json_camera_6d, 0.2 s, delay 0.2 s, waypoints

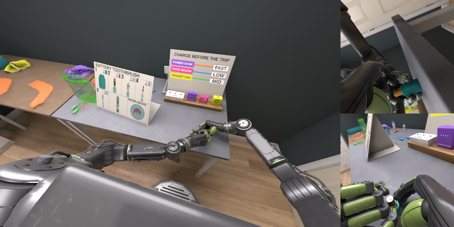R 177 124 664, -68 69 27, -49 -69 52, 18, tips 16 29 125, 24 61 126, 7 62 125, -10 43 56, -22 42 51. L 177 102 646, 34 -52 78, -94 -22 27, 20, tips 17 -23 106, 17 -72 107, 6 -43 71, -10 -41 62, -21 -39 56. Base. Camera 619, 0 -62 -79
{"right": {"position": [0.177, 0.124, 0.664], "rotation": [-0.548, -0.220, -0.807, -0.493, -0.694, 0.524], "gripper": 0.018, "thumb": [0.016, 0.029, 0.125], "index": [0.024, 0.061, 0.126], "middle": [0.007, 0.062, 0.125], "ring": [-0.010, 0.043, 0.056], "little": [-0.022, 0.042, 0.051]}, "left": {"position": [0.177, 0.102, 0.646], "rotation": [-0.031, 0.827, 0.561, -0.939, -0.217, 0.268], "gripper": 0.020, "thumb": [0.017, -0.023, 0.106], "index": [0.017, -0.072, 0.107], "middle": [0.006, -0.043, 0.071], "ring": [-0.010, -0.041, 0.062], "little": [-0.021, -0.039, 0.056]}, "base": [0.000, 0.000, 0.000]}

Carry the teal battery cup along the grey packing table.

{"right": {"position": [0.178, 0.127, 0.667], "rotation": [-0.552, -0.222, -0.804, -0.492, -0.691, 0.529], "gripper": 0.004, "thumb": [0.016, 0.037, 0.122], "index": [0.023, 0.057, 0.124], "middle": [0.006, 0.057, 0.123], "ring": [-0.010, 0.042, 0.056], "little": [-0.021, 0.041, 0.051]}, "left": {"position": [0.177, 0.101, 0.640], "rotation": [-0.023, 0.827, 0.562, -0.938, -0.212, 0.273], "gripper": 0.025, "thumb": [0.017, -0.020, 0.107], "index": [0.016, -0.078, 0.107], "middle": [0.006, -0.043, 0.073], "ring": [-0.010, -0.041, 0.065], "little": [-0.021, -0.039, 0.059]}, "base": [0.000, 0.000, 0.000]}
